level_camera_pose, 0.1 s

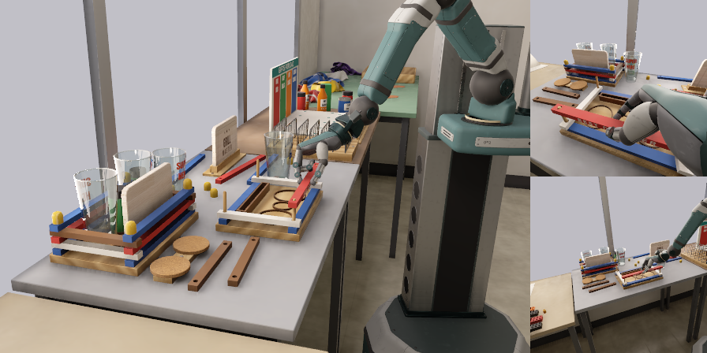R 105 414 1205, -18 76 -62, -96 1 29, 7, tips 15 31 124, 15 62 126, 7 44 68. Base. Camera 1312, 0 32 95, 100 -1 0
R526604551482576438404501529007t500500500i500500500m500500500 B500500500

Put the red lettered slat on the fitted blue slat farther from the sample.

R526609551482576438404501529000t500504499i500495499
